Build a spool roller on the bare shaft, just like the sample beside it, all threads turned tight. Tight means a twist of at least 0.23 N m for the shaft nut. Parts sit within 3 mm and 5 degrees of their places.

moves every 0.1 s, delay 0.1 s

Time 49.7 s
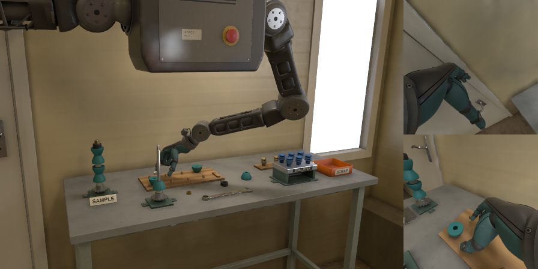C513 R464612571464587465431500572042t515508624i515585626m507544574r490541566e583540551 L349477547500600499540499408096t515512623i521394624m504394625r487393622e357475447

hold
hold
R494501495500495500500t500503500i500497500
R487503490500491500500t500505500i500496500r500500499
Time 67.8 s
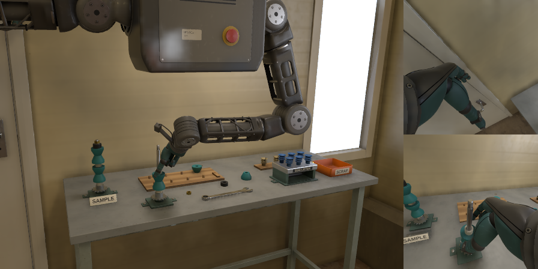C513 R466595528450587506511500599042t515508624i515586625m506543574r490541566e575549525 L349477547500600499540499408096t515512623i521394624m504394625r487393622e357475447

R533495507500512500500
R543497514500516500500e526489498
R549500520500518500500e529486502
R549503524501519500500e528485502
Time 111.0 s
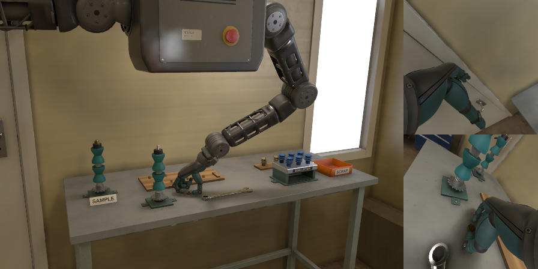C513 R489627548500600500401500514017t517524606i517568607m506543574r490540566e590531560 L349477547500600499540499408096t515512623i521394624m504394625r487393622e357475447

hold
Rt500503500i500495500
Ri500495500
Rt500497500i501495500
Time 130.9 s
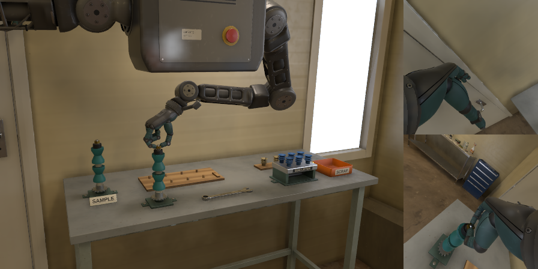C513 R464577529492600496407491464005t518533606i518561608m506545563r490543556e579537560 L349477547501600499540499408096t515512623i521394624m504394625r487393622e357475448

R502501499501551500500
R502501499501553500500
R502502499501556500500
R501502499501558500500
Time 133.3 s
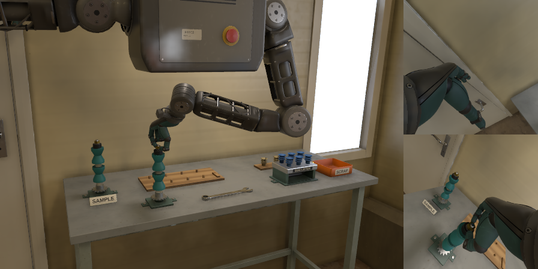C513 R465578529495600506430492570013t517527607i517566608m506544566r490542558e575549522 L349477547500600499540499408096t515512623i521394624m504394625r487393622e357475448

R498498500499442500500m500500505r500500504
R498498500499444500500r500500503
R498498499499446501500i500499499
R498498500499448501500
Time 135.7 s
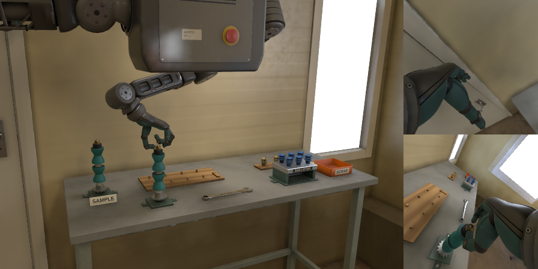C513 R466577528508600502595491529013t518527606i517566608m506543574r490540566e501511575 L349477547500600499540499408096t515512623i521394624m504394625r487393622e357475448

R500500499500503500500
R499500500500505500500i501495500
R499500500500510500500t499498500i500495500
R500500500500526500500t500497500i500495500e517517501
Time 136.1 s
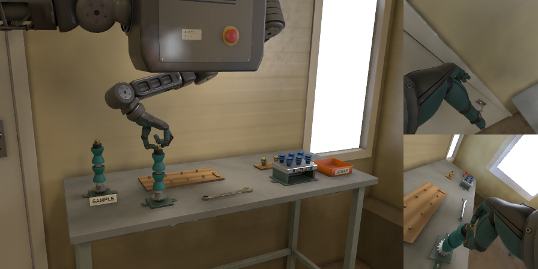C513 R466577527508600502597491524006t517531606i518561608m506543574r490540566e501512574 L349477547500600499540499408096t515512623i521394624m504394625r487393622e357475448

R499500500500544500500t500500499i500499499e532530501
R499501501500555500500t501505498i501496497m500500498r500501498e537523508
R498501501500557500500t501509497i502493496m500500497r500500497e535506518
R499500502500557500500t501507498i501494497m500500497
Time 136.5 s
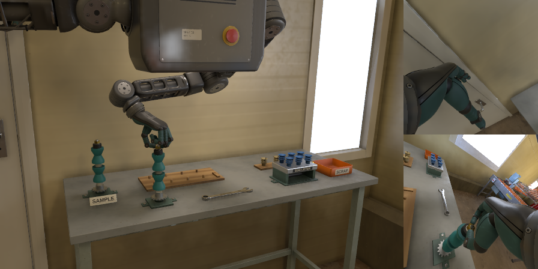C513 R465577527508600497593491464006t518531606i518560607m506543573r490540565e512520576 L349477547500600499540499408096t515512623i521394624m504394625r487393622e357475448

R499500502500557500500t500507497i501492496m500500497r500500497e549508516
R500501502500557500500i501491495m500500497r500500497e557516508
R500501502500556500500m500500497
R501501502500557501500m500500497r500500497
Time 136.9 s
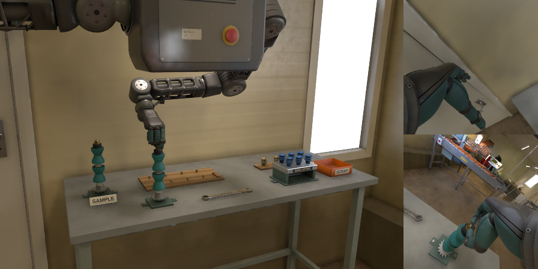C513 R465577527503600492529491405005t518532606i518561608m506543568r490540561e536525582 L349477547501600499540499408096t515512623i521394624m504394625r487393622e357475448

R501501502500557501500
R501501503500557501500m500500497r500501497
R501501502500556500500
R502501502501556500500
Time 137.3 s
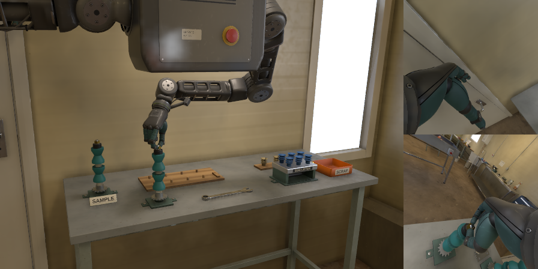C513 R464577528497600492461491408005t518532606i518561608m506543565r490541558e555528580 L349477547501600499540499408096t515512623i521394624m504394625r487393622e357475448

R502501502501555501500m500501498r500501499e549514468
R502501501501553501500
R502501500501552501500
R502501500501551501500m500501499r499501499
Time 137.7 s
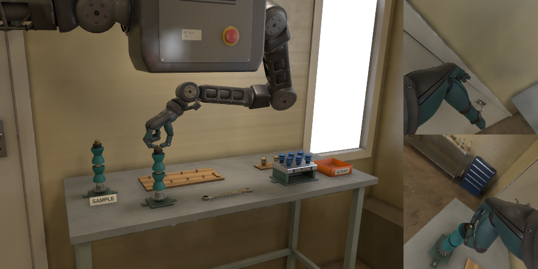C513 R464577529493600496408492461005t518533606i518561608m506544563r490542556e575533568 L349477547501600499540499408096t515512623i521394624m504394625r487393622e357475448

R502501499501552501500
R502501499501553500500
R502501499501555500500
R502501499501557500500
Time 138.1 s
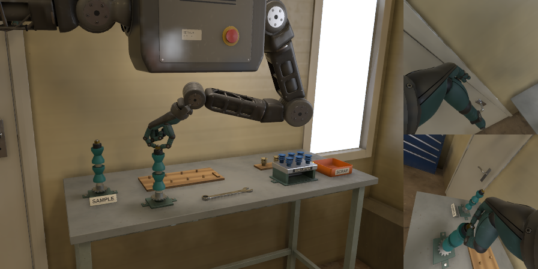C513 R465577529492600502406492532006t518533606i518561608m506545562r489543556e581544541 L349477547501600499540499408096t515512623i521394624m504394625r487393622e357475448

R501501498501557500500e471511419
R501501498501557499500e460507433
R500501498501557499500e452503444
R500500498501558500500
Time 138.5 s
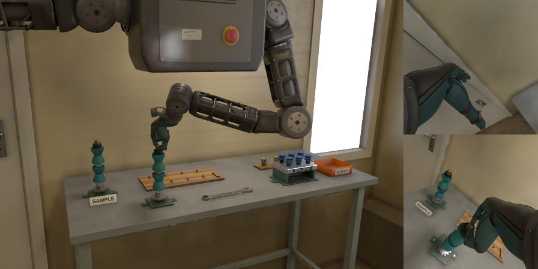C513 R466577529497600507466492594006t518533606i518561607m506545562r489543556e566549504 L349477547500600499540499408096t515512623i521394624m504394625r487393622e357475448

R500500499501558500500e442496458
R499500499501545499500e451498481
R499500500501524499500
hold
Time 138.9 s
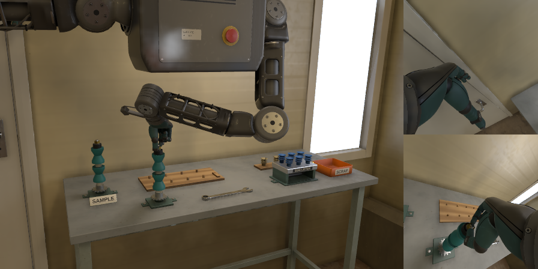C513 R466577528502600508526492596006t518533606i518561607m506545562r489543556e548548494 L349477547500600499540499408096t515512623i521394624m504394625r487393622e357475448

hold
hold
R500500501500497499500t500503499i501495498
R500500501500490500500t500501500i500499500
R500500501500472500500t500498500i500502500e528507523
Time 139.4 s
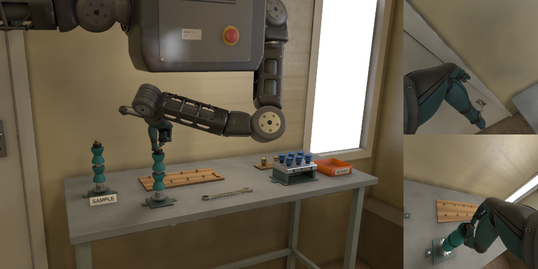C513 R466577528502600508526492596006t518533606i518561607m506545562r489543556e548548494 L349477547500600499540499408096t515512623i521394624m504394625r487393622e357475448

R500500502500454500500t500495501i500504500
R500500502500443499500e553504553
R499499502500441500500
R498499501500440500500t499499499i499502500m500499503r500499502e546493569
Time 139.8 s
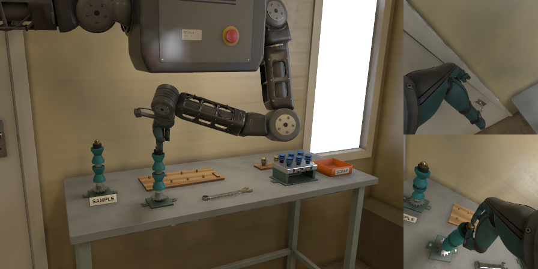C513 R466578529498600508473492596011t518529606i518564608m506545562r489543556e563551507 L349477547501600499540499408096t515512623i521394624m504394625r487393622e357475448

R499499501500440501500t499500499r500499503
R499498501500441501500
R498498500499441500500m500499505r501499504e516475582
R497498500499443500500t500500501m500500506r501499505
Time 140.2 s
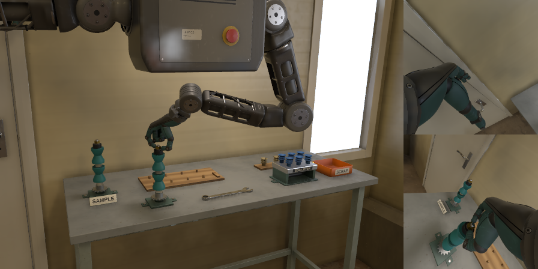C513 R465578529493600504411491546012t517528606i517566608m506544565r489542558e579546535 L349477547500600499540499408096t515512623i521394624m504394625r487393622e357475448

R498498501499446500500m500500506r500499505
R499498500499448500500m500500505r500499505
R499499499499449500500
R498499500499448501500
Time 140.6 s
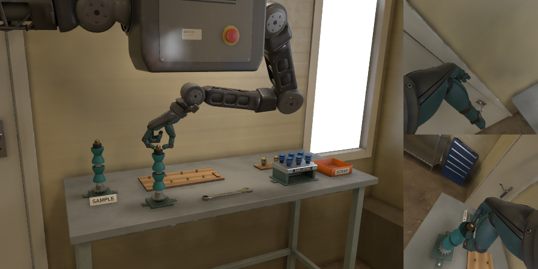C513 R465578529493600498404492473012t517528607i517566608m506544572r490540564e578534565 L349477547500600499540499408096t515512623i521394624m504394625r487393622e357475448

R498499499499447500500
R498499499499445500500
R498499498499443500500
R499499497499441500500
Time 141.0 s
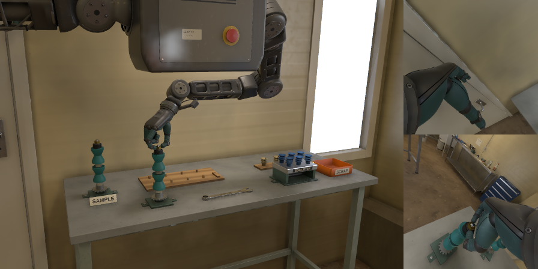C513 R465578529496600494446492416012t517528607i517566608m506543574r490540566e562524583 L349477547500600499540499408096t515512623i521394624m504394625r487393622e357475448

R499499497499440500500m500500501
R499499497500440499500
R500499497500441499500
R501499497500441499500
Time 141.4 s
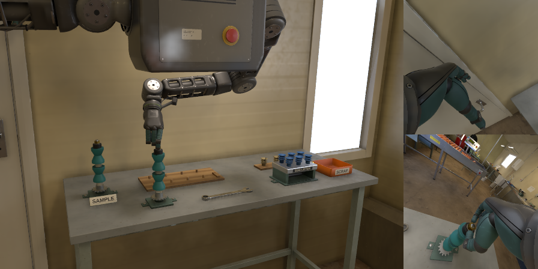C513 R465578528503600492534491406012t517528607i517566608m506543574r490540566e530519585 L349477547500600499540499408096t515512623i521394624m504394625r487393622e357475448

R501500498500440500500
R501500499501440500500e451495479
R502500499501441500500e464507473
R502500498501441499500
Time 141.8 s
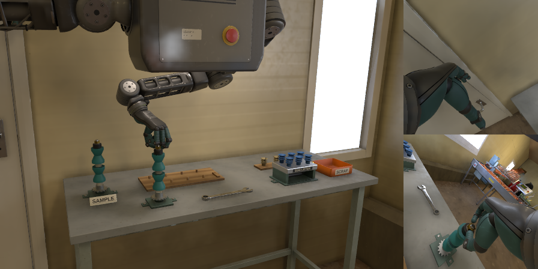C513 R465577528507600495587492452012t517528607i517566608m506543574r490540566e514516580 L349477547500600499540499408096t515512623i521394624m504394625r487393622e357475448

R501500498501441500500e464480488
R500499500501448500500e466469496
R501499501501469500500
hold
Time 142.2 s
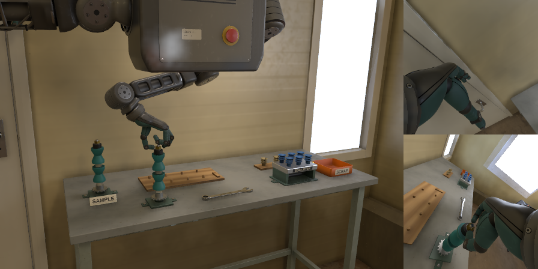C513 R466577527508600502595492529012t517528607i517566608m506543574r490540566e501511574 L349477547500600499540499408096t515512623i521394624m504394625r487393622e357475448

R500500500500499500500
hold
Rt500505500i500495500
R500500500500501500500
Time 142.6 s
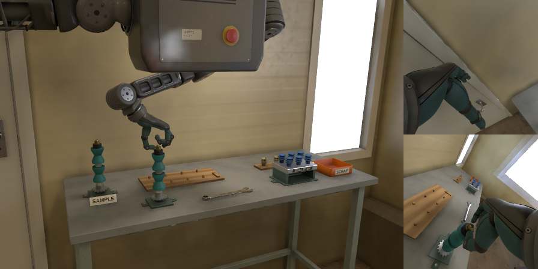C513 R466577527508600503592491538012t517528607i517566608m506543574r490540566e499510574 L349477547500600499540499408096t515512623i521394624m504394625r487393622e357475448

R500500500500503500500i501495500
R500500500500505500500t500500499i501495500
R499500501500512500500t500497500i501495500
R499500501500531500500t500499499i500498499e519519502
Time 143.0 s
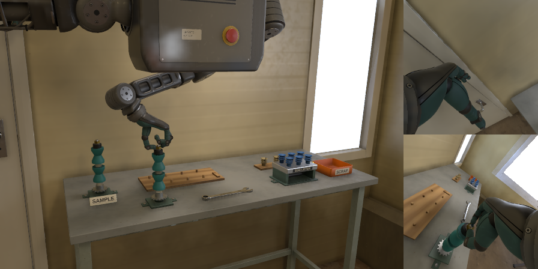C513 R466577527508600503593491535006t517531607i518561608m506543574r490540566e500510574 L349477547500600499540499408096t515512623i521394624m504394625r487393622e357475448

R498501501500549500500t501504498i501496497m500500498r500501498e534533502
R499502501500558500500t501508497i501492495m500500497r500500497
R499501500500559500500t501508497m500500497e536510516
R498501501500559500500t500509496i501490495m500500497r500500497e538500522
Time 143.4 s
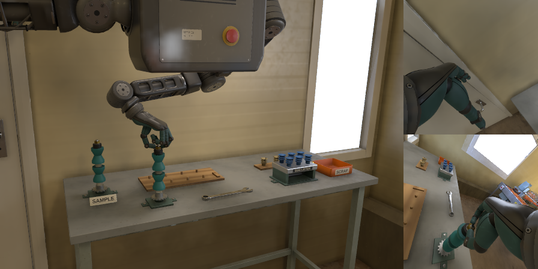C513 R465577527508600498597491478006t518531606i518561608m506543573r490541564e511520575 L349477547500600499540499408096t515512623i521394624m504394625r487393622e357475448

R498500502500559500500m500500497r500500497
R499500502500559500500i502490495m500500497
R499501502500559501500m500500497r500500497e564518503
R500501502500559501500
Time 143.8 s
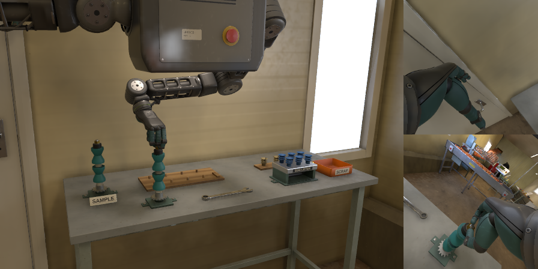C513 R465577527505600493549491413005t518532606i518561608m506543569r490540561e529523582 L349477547501600499540499408096t515512623i521394624m504394625r487393622e357475448

R500501502500559501500m500500497r500501497
R501501502500559500500
R501501502500558501500m500500497r500501498
R501501502500556501500
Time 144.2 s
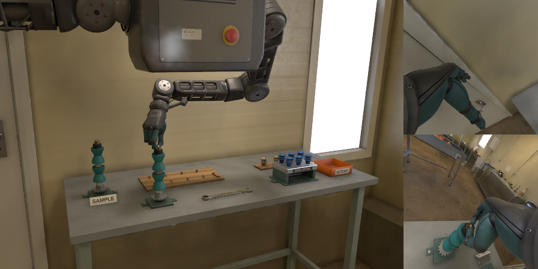C513 R464577528498600492469492405005t518533606i518561608m506543566r490541557e555528580 L349477547501600499540499408096t515512623i521394624m504394625r487393622e357475448

R501501501501554501500
R501501500501553500500m500501499r500502499e540520457
R501501500501552501500
R501501499500551501500
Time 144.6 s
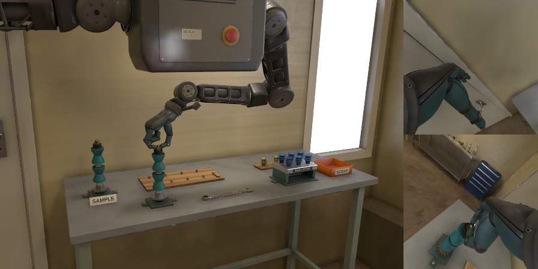C513 R464577529493600496412492453005t518533606i518561608m506544564r490542556e575533568 L349477547501600500540499408096t515512623i521394624m504394625r487393622e357475448

R501501499501551501500
R501501499501552500500
R501501499501556500500
R500501498501558500500e480519414
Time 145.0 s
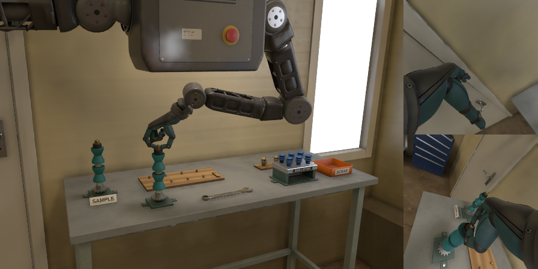C513 R465577529492600501403492523005t518533606i518561608m506544563r490543556e581544541 L349477547501600499540499408096t515512623i521394624m504394625r487393622e357476448

R500501498501559500500
R500501498501559500500e458508431
R500501498501560500500e449503443
R499501498502559499500
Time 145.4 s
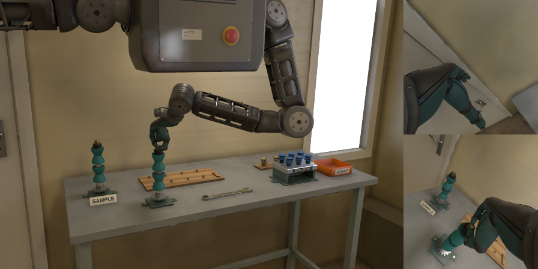C513 R465578529495600506450492586005t518533606i518561608m506544563r490543556e570549509 L349477547500600499540499408096t515512623i521394624m504394625r487393622e357475448

R499501498501559499500e438496463
R499501499501549499500e447499486
R499500500501527500500
R499500500501509500500
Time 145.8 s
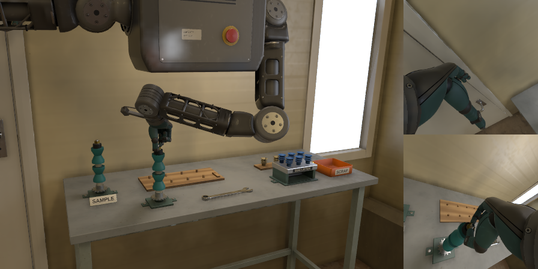C513 R466578528502600508526492596005t518533605i518561608m506544563r490543556e548549494 L349477547500600499540499408096t515512623i521394624m504394625r487393622e357475448

hold
hold
R499500500500496500500t500504498i501494497e502503509
R499500501500490500500t500501500i500499500
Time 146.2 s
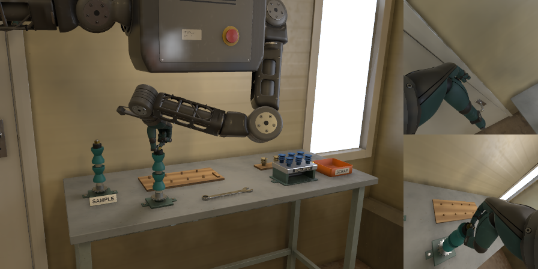C513 R466578528503600508534491594005t518533606i518561608m506544563r490543556e546549494 L349477547500600499540499408096t515512623i521394624m504394625r487393622e357475448

R499501501499473500500t500498500i500502500e527501507
R499501501499455499500t500496500i500504500
R500500501500444499500t500495501i500504500
R500499503501442500500t500497501
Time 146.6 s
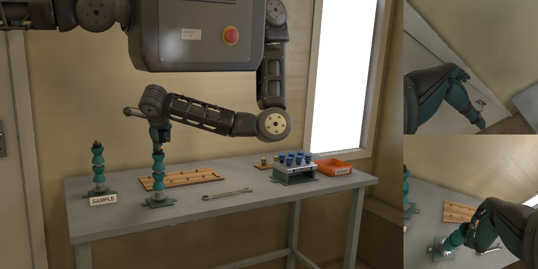C513 R465578528500600508501492600008t518531605i518563608m506544563r490543556e555550499 L349477547500600499540499408096t515512623i521394624m504394625r487393622e357475448

R499499502500442501500t500499500
R499499501499442501500e542491569
R499499501499442500500
R498499501500442500500e521480581
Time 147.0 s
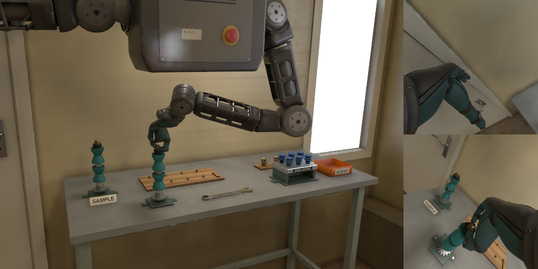C513 R465578529494600505422492562011t518529605i518565608m506544563r490543556e578547529 L349477547501600499540499408096t515512623i521394624m504394625r487393622e357475448

R498499500500444501500i499501500m500500502r500499502
R498499501499446501500m500499505r500498504
R498499500498448500500i500501500
R498499500499449500500t499499501m500499504r500499504
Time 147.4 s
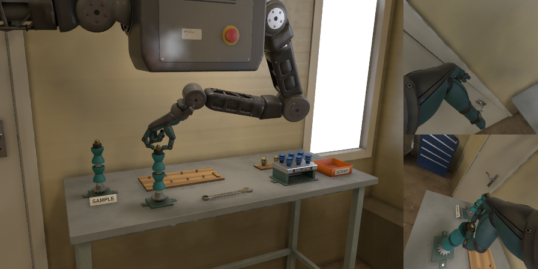C513 R465578529492600501400492499012t518529605i517566608m506544565r490542557e580540553 L349477547500600499540499408096t515512623i521394624m504394625r487393622e357475448

R498499500499449500500m500500504r500499504
R498499500499448500500m500500505r500499505
R498499500499446500500e454479538
R498499498499444500500
